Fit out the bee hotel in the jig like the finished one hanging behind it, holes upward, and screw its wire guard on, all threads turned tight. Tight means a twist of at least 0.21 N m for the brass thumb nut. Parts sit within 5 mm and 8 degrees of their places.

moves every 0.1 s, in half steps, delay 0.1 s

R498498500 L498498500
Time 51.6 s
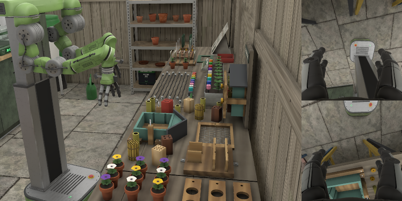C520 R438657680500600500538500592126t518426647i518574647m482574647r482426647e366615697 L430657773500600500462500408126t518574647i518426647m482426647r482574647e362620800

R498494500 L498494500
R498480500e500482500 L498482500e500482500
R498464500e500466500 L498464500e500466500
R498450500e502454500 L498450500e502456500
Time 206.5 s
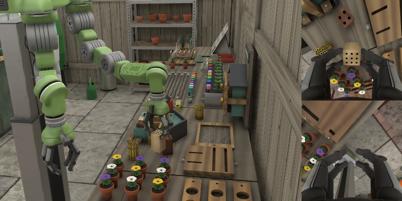C520 R427640480501600501418501443020t519482647i518518647m482518646r482482647e402597551 L503649568501600499582499443040t518528646i518472646m482472646r482528646e452592628

L486424572502486502500
L482446591502486502500
L478470604502484502500
L478486606502484502500
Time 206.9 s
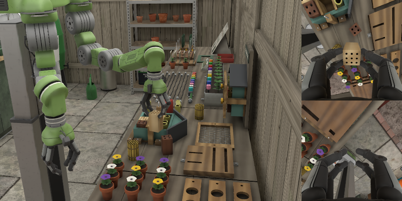C520 R427640480501600501418501443020t519482647i518518647m482518646r482482647e402597551 L500635584501600499588499452040t518528646i518472646m482472646r482528646e447593640

L479496608502484502500
L479498608502484502500
L477500609502484502500
L477500611502484502500
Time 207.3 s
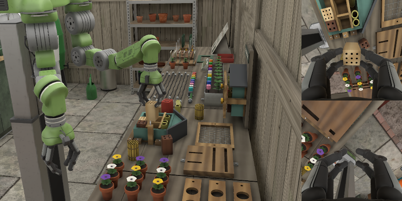C520 R427640480501600501418501443020t519482647i518518647m482518646r482482647e402597550 L495633609501600499594499465040t518528646i518472646m482472646r482528646e438596655

L479502610502486502500
L479502608502486502500
L479508608502486502500
L479516608502488502500
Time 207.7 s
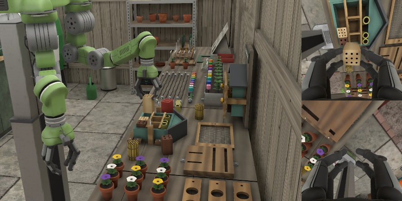C520 R427640480501600501418501443020t519482647i518518647m482518646r482482647e402597550 L491634632501600499597499475040t518528646i518472646m482472646r482528646e428598668

L479530600502490502500
L482546583502490502500
L487552560502492502500
L494544532
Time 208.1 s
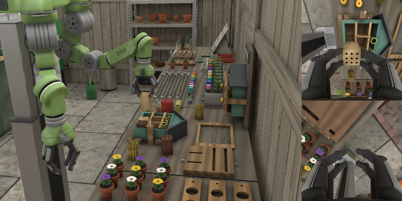C520 R427640480501600501418501443020t519482647i518518647m482518646r482482647e402597550 L487642649500600499598500482040t518528646i518472646m482472646r482528646e419606675

L496528513
L497512505
hold
L498498502500498500500
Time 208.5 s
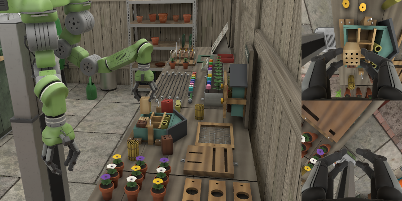C520 R427640480501600501418501443020t519482647i518518647m482518646r482482647e402597550 L487646651500600500598500482040t518528646i518472646m482472646r482528646e419608675

hold
hold
L498504502
L498510500
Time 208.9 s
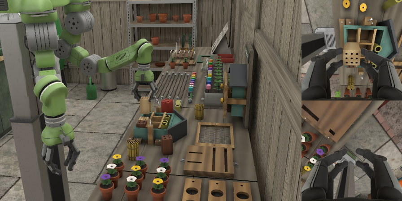C520 R427640480501600500418501443020t519482647i518518647m482518646r482482647e402597550 L487646651500600500599500483040t518528646i518472646m482472646r482528646e419609675

L498512500
L498516502
L498518502
L496522503e498508500
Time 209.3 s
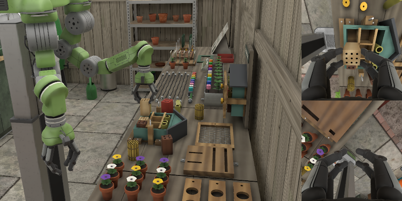C520 R427640480501600501418501443020t519482647i518518647m482518646r482482647e402597550 L487650650500600500598500483040t518528646i518472646m482472646r482528646e419611675

L496526503e494504501
L498530502
L498536502
L498542502
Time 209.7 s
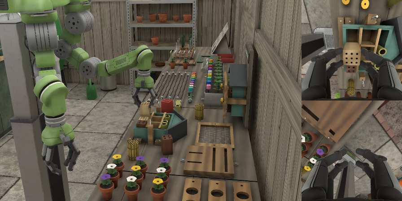C520 R427640480501600500418501443020t519482647i518518647m482518646r482482647e402597550 L487657650500600500598501483040t518528646i518472646m482472646r482528646e417614676

L498544500
L498540500
L498534500
L498524502
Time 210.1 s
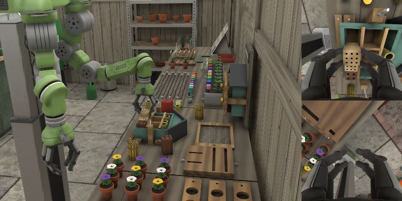C520 R427640480501600500418501443020t519482647i518518647m482518646r482482647e402597550 L487665650499600500599501483040t518528646i518472646m482472646r482528646e416618676

L498516502
L498510502
hold
hold
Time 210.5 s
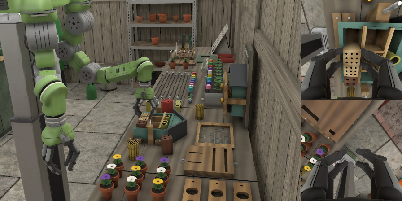C520 R427640480501600500418501443020t519482647i518518647m482518646r482482647e402597550 L487669650500600500598500483040t518528646i518472646m482472646r482528646e416620676

Lt500493498i500511497m500512497r500488497
L498502502t500497499i500504499m500504499r500496499
Lt500501500i500499500m500499500r500501500
Lt500501500i500499500m500499500r500501500
Lt500502500i500499500m500499500r500502500
